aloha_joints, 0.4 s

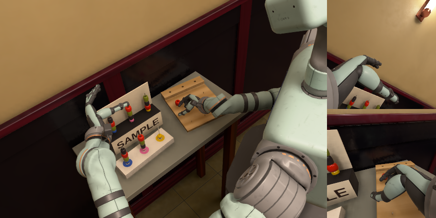R joints 4 24 -34 112 -6 -80 148, 453 -187 62, 67 36 -65, 48 -88 0, 23, tips 13 15 104, 13 64 105, 6 37 62. L joints 31 47 -16 110 113 -33 50, 487 116 402, -7 -100 -4, -98 8 -19, 81, tips 13 10 103, 18 -89 104, 3 -89 105. Torso joints 367. Camera 17 538 962, 40 -56 -72, -87 -47 -12
[0.540, 0.827, -0.275, 1.916, 1.968, -0.582, 0.864, 1.00, 0.013, 0.010, 0.103, 0.018, -0.089, 0.104, 0.003, -0.089, 0.105, 0.066, 0.417, -0.587, 1.962, -0.104, -1.401, 2.586, 0.28, 0.013, 0.015, 0.104, 0.013, 0.064, 0.105, 0.006, 0.037, 0.062, 0.367]

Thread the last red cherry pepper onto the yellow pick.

[0.538, 0.825, -0.275, 1.914, 1.970, -0.584, 0.861, 1.00, 0.013, 0.010, 0.103, 0.018, -0.089, 0.104, 0.003, -0.089, 0.105, 0.046, 0.460, -0.484, 1.917, -0.083, -1.393, 2.625, 0.29, 0.013, 0.015, 0.104, 0.013, 0.064, 0.105, 0.006, 0.037, 0.062, 0.367]
